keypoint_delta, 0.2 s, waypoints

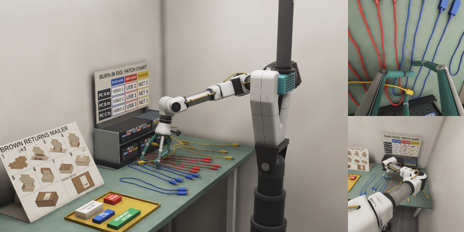R -79 765 2059, -17 97 -18, -85 -24 -47, 86, tips 0 22 186, 24 14 200, -85 49 200. Base. Camera 781, 0 25 97, 100 0 0

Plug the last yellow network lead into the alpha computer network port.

R501497500495500499503502503t500500500i500500500m501500500 B500500500
